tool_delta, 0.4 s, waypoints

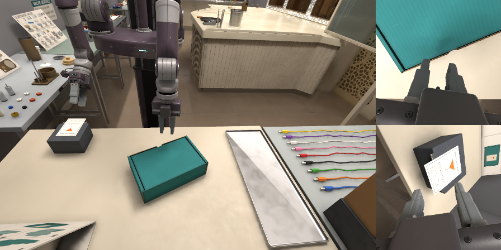R -462 443 654, -2 70 -71, -1 -71 -70, 50. L -53 434 490, -1 99 -13, -100 0 7, 28. Base. Camera 581, 4 64 77, 100 -6 0

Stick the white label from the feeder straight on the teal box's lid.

R495486509453511496500 L568396511503513480500 B500500500
